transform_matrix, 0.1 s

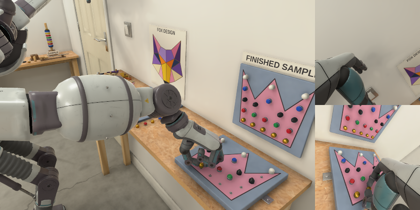R 588 -741 867, 0 -1 -100, 77 -63 0, 0, tips 25 44 133, 27 73 135, 9 56 78. L 561 94 1345, 36 3 -93, -93 1 -36, 119, tips 22 14 152, 30 -130 154, 6 -130 154. Base. Camera 249 -1147 1346, 39 80 -46, 89 -45 -3
right matrix: 0.633 0.774 -0.004 0.588 0.774 -0.633 -0.006 -0.741 -0.007 0.000 -1.000 0.867; gripper: 0.000; thumb: 0.025 0.044 0.133; index: 0.027 0.073 0.135; middle: 0.009 0.056 0.078
left matrix: 0.007 -0.934 0.358 0.561 -0.999 0.005 0.034 0.094 -0.034 -0.358 -0.933 1.345; gripper: 0.119; thumb: 0.022 0.014 0.152; index: 0.030 -0.130 0.154; middle: 0.006 -0.130 0.154
base: 0.000 0.000 0.000

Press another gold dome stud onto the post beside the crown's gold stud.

right matrix: 0.633 0.774 -0.004 0.588 0.774 -0.633 -0.007 -0.741 -0.008 0.001 -1.000 0.861; thumb: 0.025 0.049 0.131; index: 0.028 0.068 0.132
